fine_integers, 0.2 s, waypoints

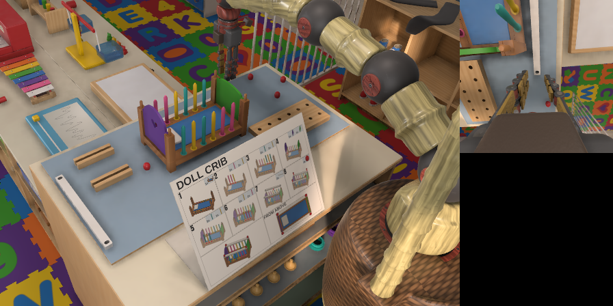R 871 -19 125, -1 0 -100, 100 6 -1, 38. Base. Camera -225 736 1037, 58 -42 -70, -55 -84 5
87101,-1907,12451,-21464,-22881,74,3792,0,0,0

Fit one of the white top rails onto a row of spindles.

87243,-1910,9658,-21522,-22941,-23,3792,2,-25,-3
